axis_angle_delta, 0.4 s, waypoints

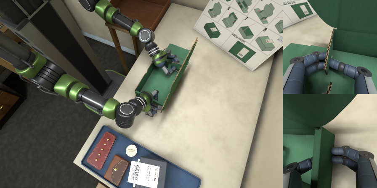R 541 -68 17, 32 33 -89, 15 -94 -29, 8, tips 0 -14 126, 12 12 127, -12 10 127. L 547 169 20, 81 19 -55, 17 -98 -9, 0, tips 0 5 124, 12 -8 131, -12 -9 129. Base. Camera 628 -261 706, -25 28 -93, 87 48 -9

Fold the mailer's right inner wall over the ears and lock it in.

right position: 0.0 0.1 -0.6; rotation: -0.93 -0.13 -0.34 19.0; gripper: 0.0; thumb: 0.0 1.5 -1.0; index: 0.0 -1.0 -0.3; middle: 0.0 -1.0 -0.4
left position: -0.1 -0.3 -0.3; rotation: 0.02 -0.99 -0.15 3.0; gripper: 0.0; thumb: 0.0 -1.1 -0.7; index: 0.0 1.3 -1.0; middle: 0.0 1.3 -0.7
base: 0.0 0.0 0.0
